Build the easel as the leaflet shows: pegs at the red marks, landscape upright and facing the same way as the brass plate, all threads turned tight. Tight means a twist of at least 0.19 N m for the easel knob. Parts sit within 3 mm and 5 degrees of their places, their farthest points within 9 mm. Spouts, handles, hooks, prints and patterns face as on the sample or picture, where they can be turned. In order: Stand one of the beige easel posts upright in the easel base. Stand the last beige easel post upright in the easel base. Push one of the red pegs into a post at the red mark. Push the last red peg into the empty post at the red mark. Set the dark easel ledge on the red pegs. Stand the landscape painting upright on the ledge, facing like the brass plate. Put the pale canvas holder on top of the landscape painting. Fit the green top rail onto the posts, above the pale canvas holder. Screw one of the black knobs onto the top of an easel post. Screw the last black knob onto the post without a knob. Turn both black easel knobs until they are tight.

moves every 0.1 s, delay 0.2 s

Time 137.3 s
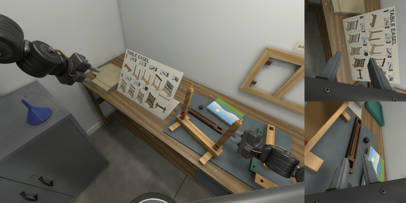C548 R595648334462548579517419557026e657569256 L436587365520573565575446537052e369546295

R505508527491498502500
R503505513495499501500
hold
hold
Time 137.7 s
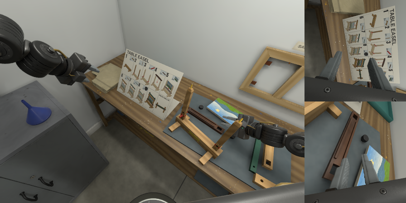C548 R597651351456557570519430569026e655573260 L436588365520573565576446537052e369546294

hold
hold
B500500494
B500500483
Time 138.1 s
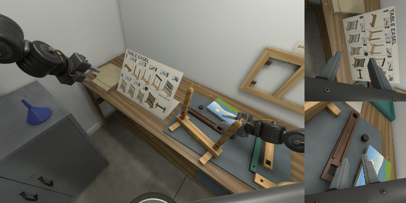C548 R598652352456558569519431570026e655574261 L436587366520573565575446537052e369546295

B500500469
R501500499 L502499500 B500500457
R502500499 B500500448
L502499500 B500500439
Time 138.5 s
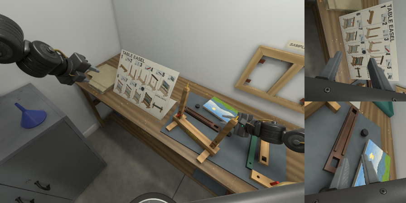C548 R598651352456558569519431570026e656574258 L436588365520573565575446537052e371546297

R501500499 L501500500 B500500431
B500500427
B500500424
B500500422
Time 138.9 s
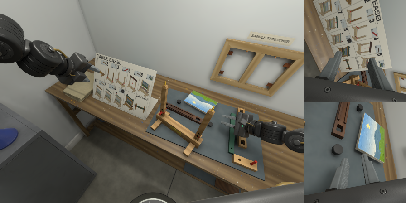C548 R598652352456558569519431570026e656574256 L437587366520573565575446537052e372546299

B500500424
B500500427
B500500434
B500500441
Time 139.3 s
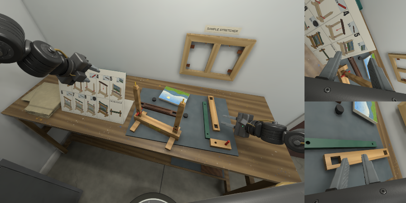C548 R598652352456558569519431570026e656574256 L437588366520573565576446537052e371546298

B500500450
B500500460
R499500501 B500500473
L498500499 B500500485
